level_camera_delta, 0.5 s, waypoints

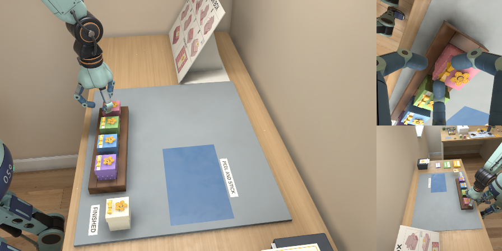R -254 599 769, 0 100 1, 99 0 12, 35, tips 0 -25 132, 22 13 132, -23 13 132. Base. Camera 673, 1 66 75, 100 -1 0

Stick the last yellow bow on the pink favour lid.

R500502500499500500505t500496501i503502501m497502501 B500500500
